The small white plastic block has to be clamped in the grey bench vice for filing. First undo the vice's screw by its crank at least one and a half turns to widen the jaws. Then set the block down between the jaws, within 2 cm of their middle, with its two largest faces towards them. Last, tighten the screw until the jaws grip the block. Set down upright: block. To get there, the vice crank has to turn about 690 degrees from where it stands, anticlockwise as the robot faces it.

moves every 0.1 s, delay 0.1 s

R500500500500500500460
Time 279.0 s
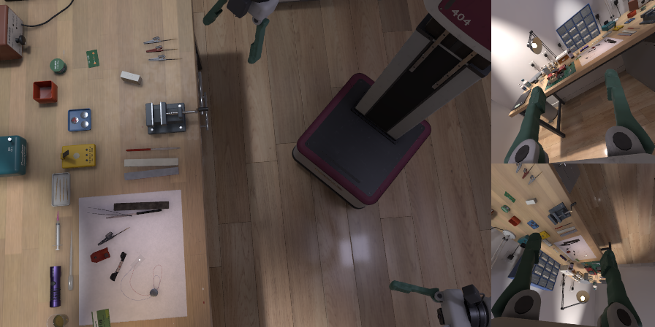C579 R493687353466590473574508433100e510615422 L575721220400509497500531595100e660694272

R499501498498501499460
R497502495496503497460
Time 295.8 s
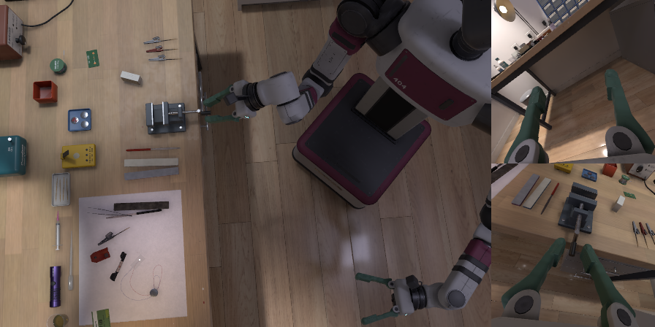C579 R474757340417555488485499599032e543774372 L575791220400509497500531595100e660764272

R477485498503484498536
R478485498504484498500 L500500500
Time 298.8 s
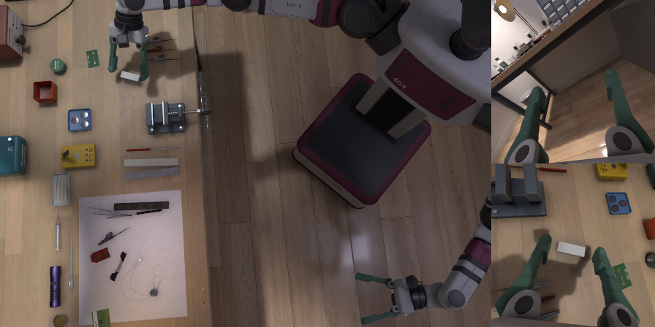C579 R423759366482575437404500528071e496718398 L574791220400509497500531595100e660764272

R499504497
hold
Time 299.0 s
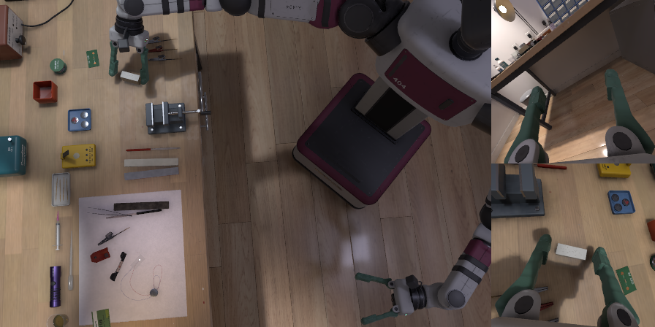C579 R423761365482575437404500528071e495718397 L575791220400509497500531595100e660764272

hold
R500500500500500500472
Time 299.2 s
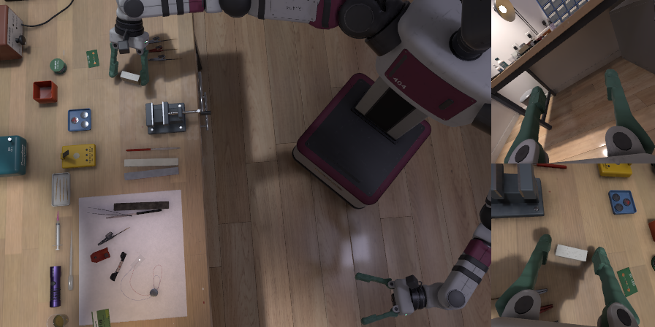C579 R423761365482575437404500528071e496718397 L575791220400509497500531595100e660764272

hold
hold
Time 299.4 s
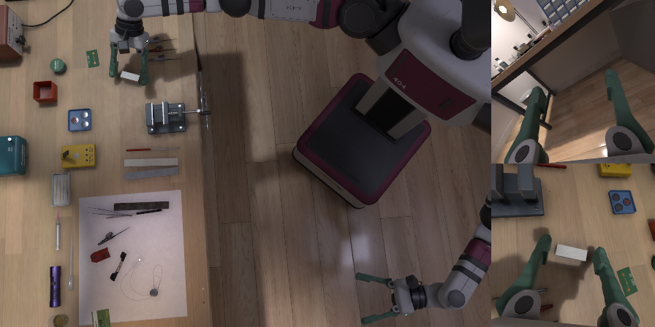C579 R423761365482575437404500528071e495718397 L575791220400509497500531595100e660764272

hold
hold
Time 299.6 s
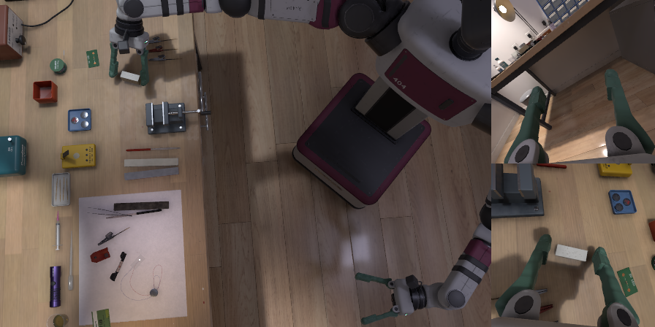C579 R423761364482575437404500528069e495718397 L575791220400509497500531595100e660764272

hold
hold
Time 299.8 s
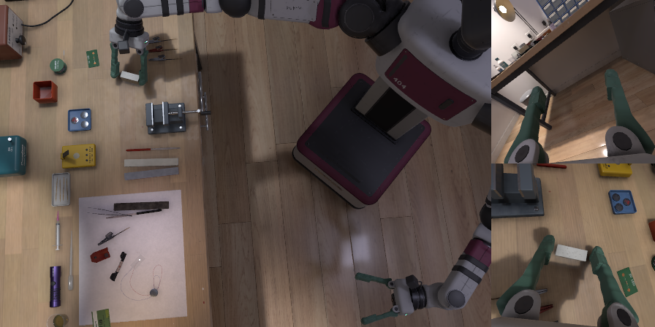C579 R423761364482575437404500528053e495718397 L575791220400509497500531595100e660764272

hold
hold
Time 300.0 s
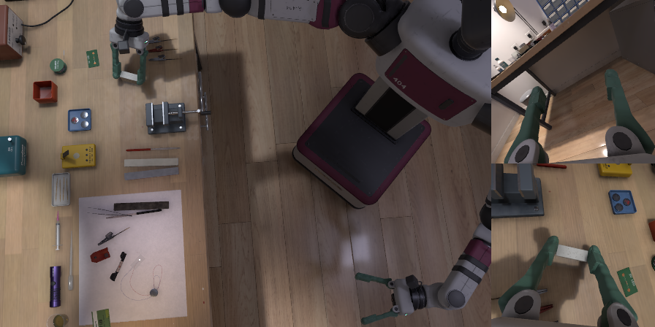C579 R423761364482575437404500528049e495718397 L574791220400509497500531595100e660764272

hold
hold
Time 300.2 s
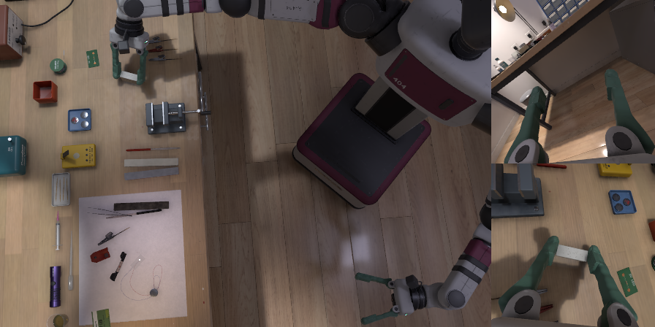C579 R423761364482575437404500528049e495718397 L575791220400509497500531595100e660764272

hold
R500491501500502500500
R499483501500505500500
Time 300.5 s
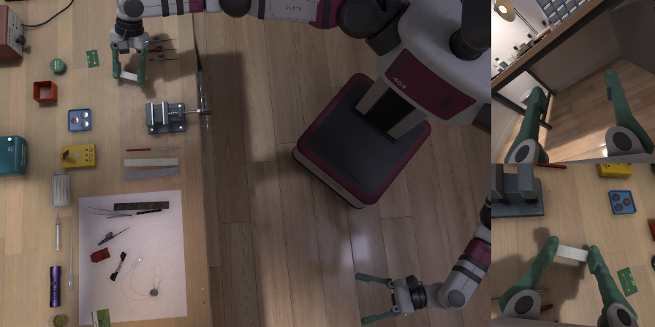C579 R423760365481576437404500529049e496718398 L574791220400509497500531595100e660764272

R499479501500510500500
R500477500500515500500
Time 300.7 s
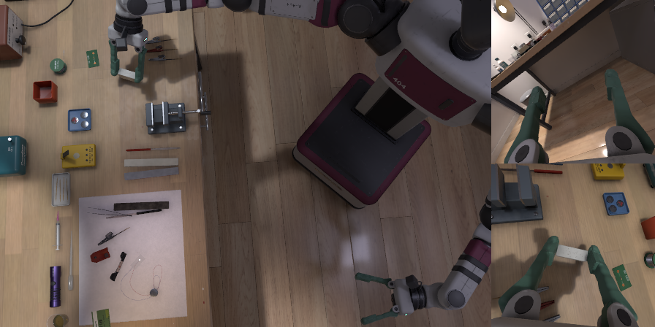C579 R422755365477576439407500536049e498718404 L575791220400509497500531595100e660764272

R502476497500518500500
R505477493499518500500
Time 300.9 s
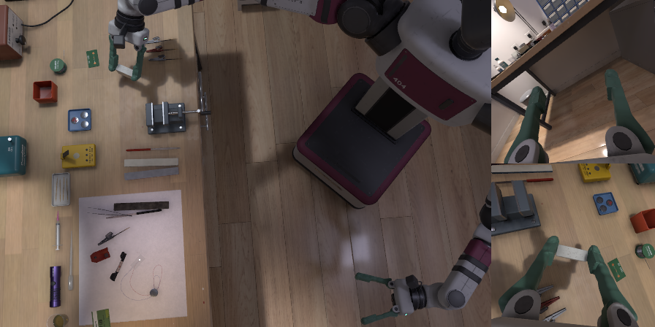C579 R423750365468576444413499549049e500716411 L574791220400509497500531595100e660764272

R508482488499518500500
R511488484499518500500
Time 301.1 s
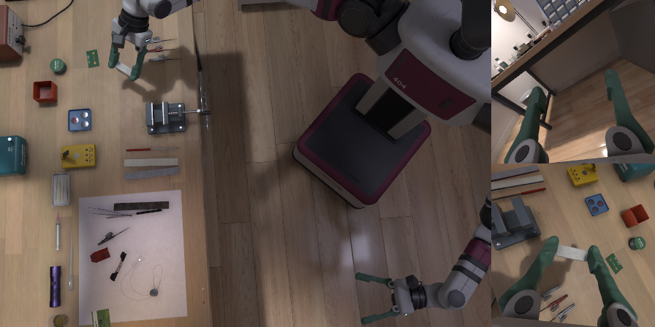C579 R424745362460576448420499560049e502714416 L575791220400509497500531595100e660764271

R513493482499518500500
R514497481499518500500
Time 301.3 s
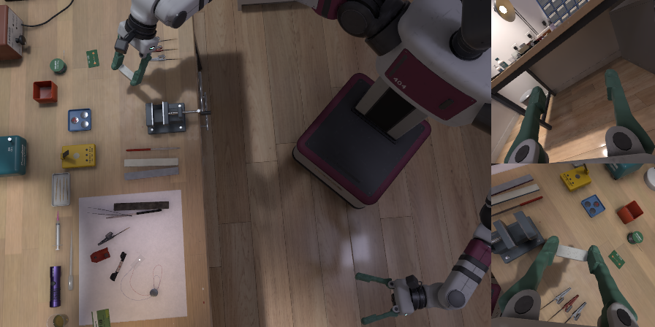C579 R427744358453576454429499571049e504714418 L575791220400509497500531595100e660764272

R515500480500518499500
R514500481500518499500
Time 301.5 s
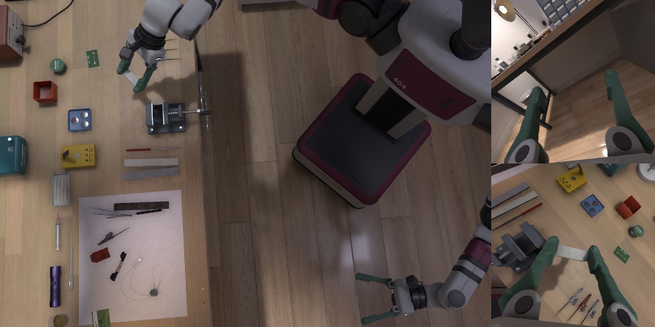C579 R430744354448576461440499580049e503719416 L575791220400509497500531595100e660764272

R513500481499519500500
R513500481499519500500
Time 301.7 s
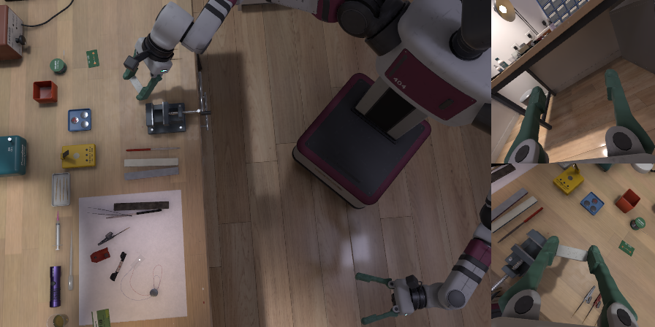C579 R433744350443576468452500588049e502726410 L575791220400509497500531595100e660764272

R514500482500519500500
R514500482501519500500
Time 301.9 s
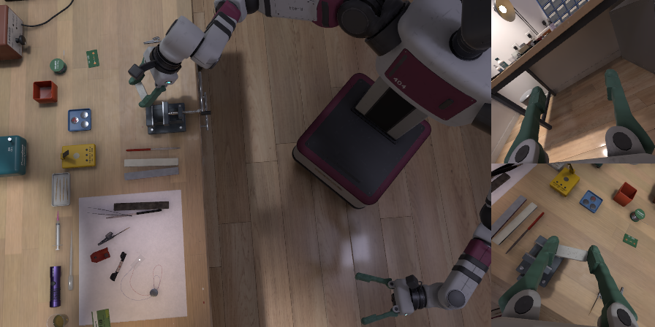C579 R436743346439575476465500593049e502734401 L575791220400509497500531595100e660764272

R514501482501518500500
R513503483500517500500
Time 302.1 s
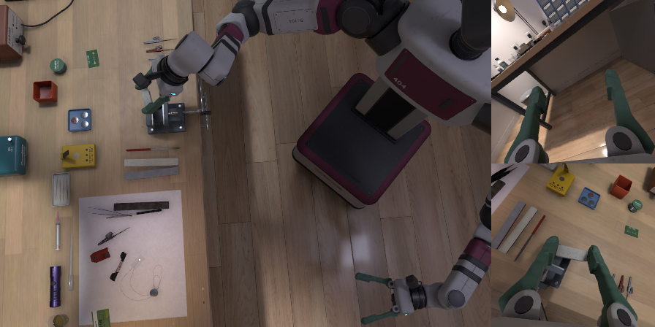C579 R439743342436575485478500598049e502741388 L574791220400509497500531595100e660764272

R510505488500514499500
R506506493501509499500
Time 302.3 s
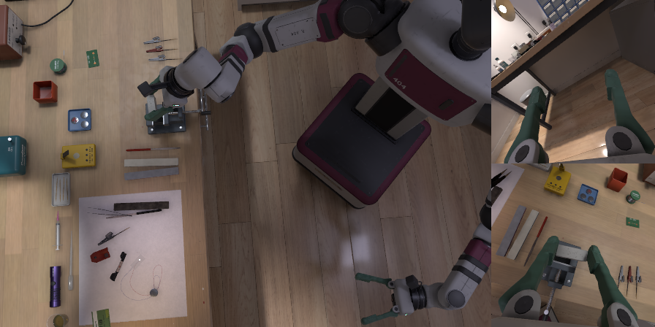C579 R442744339435575492489501599049e504745379 L575791220400509497500531595100e660764272

R503505497501505500500
hold
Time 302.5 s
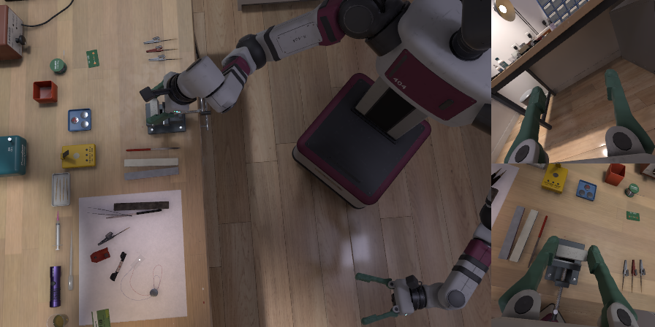C579 R442745338435576496493500600049e505747375 L575791220400509497500531595100e660764272

hold
hold
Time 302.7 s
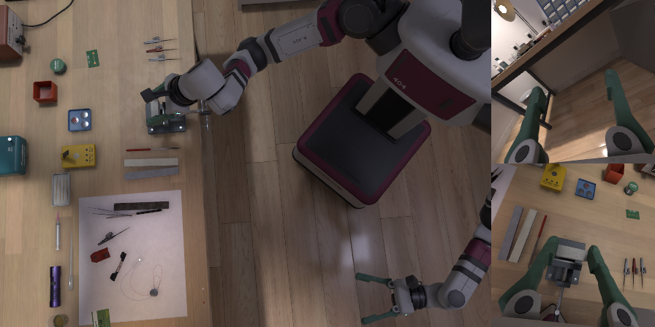C579 R442746338435576496493500600049e506747375 L575791220400509497500531595100e660764272

R500504500
R500509500500499500500
R500511500
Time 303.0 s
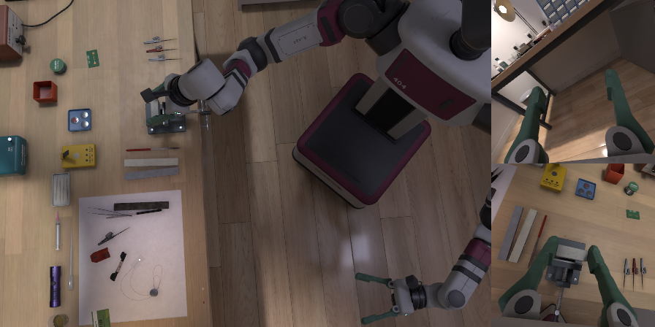C579 R442747338435576496493500600049e506748375 L575791220400509497500531595100e660764272

R500510500
R500510500
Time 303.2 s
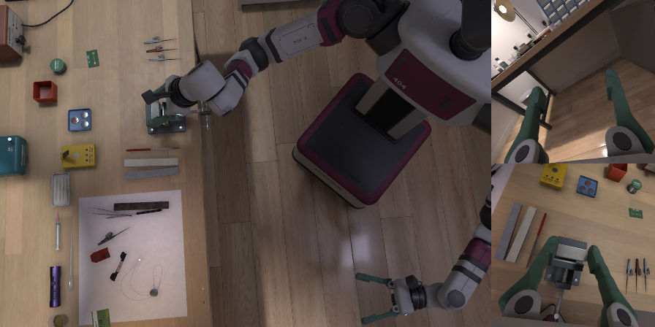C579 R442749338435576495493500600049e507749375 L574791220400509497500531595100e660764272

R500509500500500500513
R500506500
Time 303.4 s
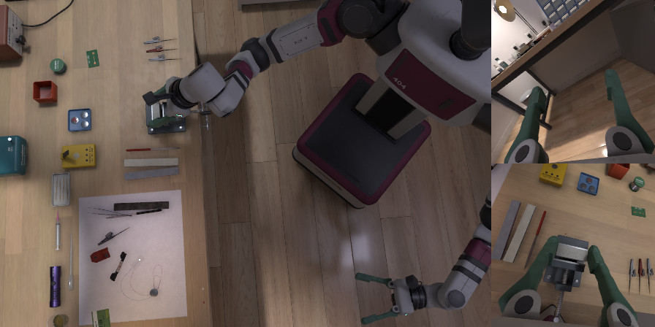C579 R442751338435576495492500600049e508750376 L575791220400509497500531595100e660764272

hold
hold
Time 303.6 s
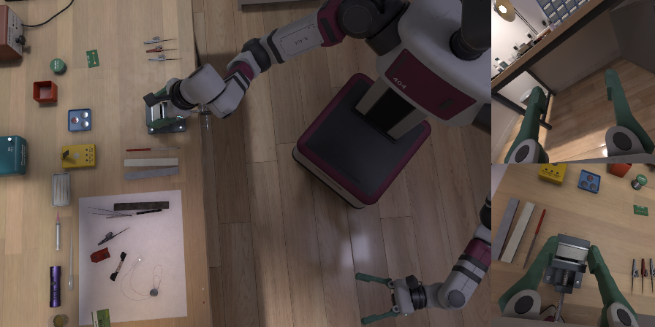C579 R442752338435575495493500600049e508751376 L575791220400509497500531595100e660764272

hold
hold
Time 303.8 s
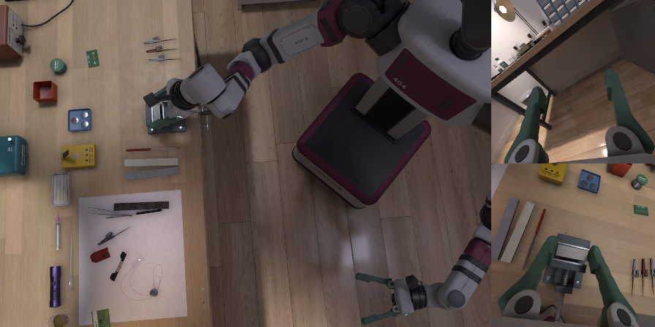C579 R442752338435576495493500600060e508751376 L575791220400509497500531595100e660764272

hold
hold
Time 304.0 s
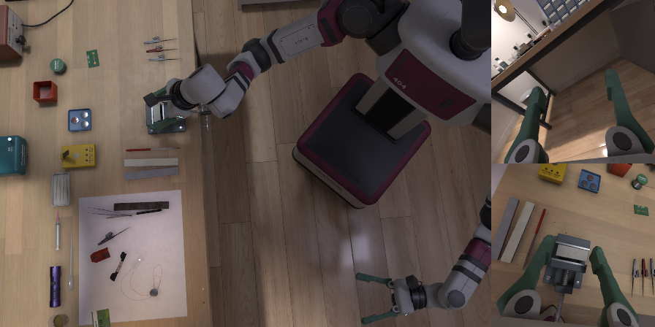C579 R442753338435576495492500600062e508751376 L575791220400509497500531595100e660764272

R502490500500500501500
R506481500500500503466
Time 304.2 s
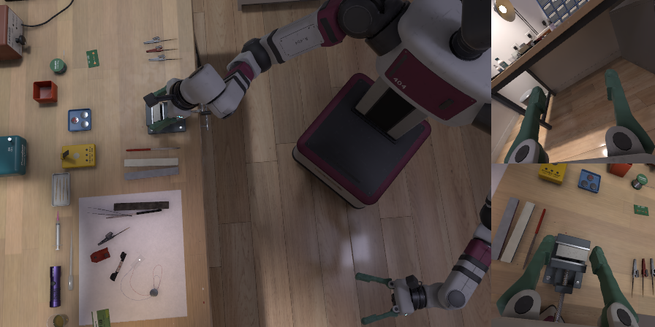C579 R443751338434575495493500600062e508750376 L575791220400509497500531595100e660764272

R519481500500500508500
R533487500500500513500
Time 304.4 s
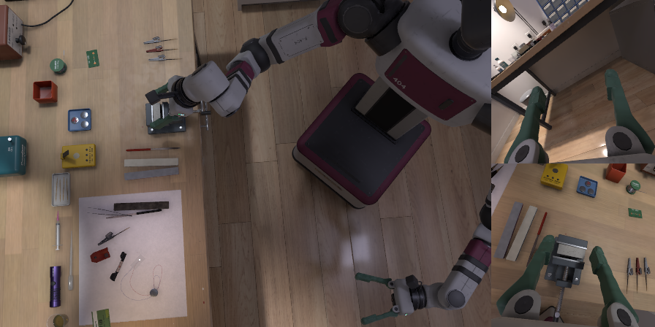C579 R446746338430571495492499600062e509751375 L574791220400509497500531595100e660764272

R543497502499500513500
R547507504499500511500
